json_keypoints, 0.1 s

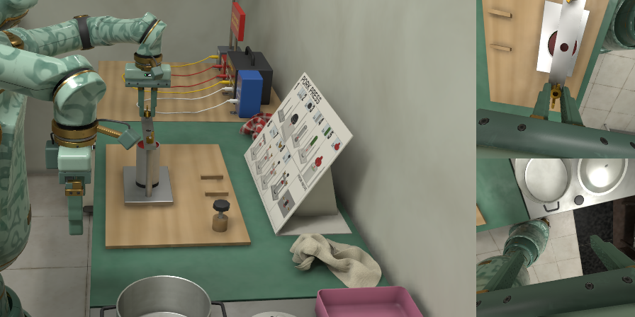R 279 -368 298, 0 0 -100, 0 -100 0, 110. L 424 265 198, 0 0 -100, -100 3 -1, 17. Base. Camera 329 -1328 875, 19 88 -45, 98 -17 8
{"right": {"points": [278.6, -367.8, 417.9, 278.4, -302.7, 298.0, 278.6, -432.7, 297.8]}, "left": {"points": [423.8, 265.8, 317.8, 406.1, 266.1, 197.7, 442.8, 264.8, 197.9]}, "base": [0.0, 0.0, 0.000]}

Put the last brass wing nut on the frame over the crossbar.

{"right": {"points": [278.8, -367.9, 417.8, 278.6, -302.7, 297.9, 278.8, -432.7, 297.7]}, "left": {"points": [423.3, 265.8, 311.8, 409.5, 266.0, 191.8, 438.1, 265.0, 191.9]}}
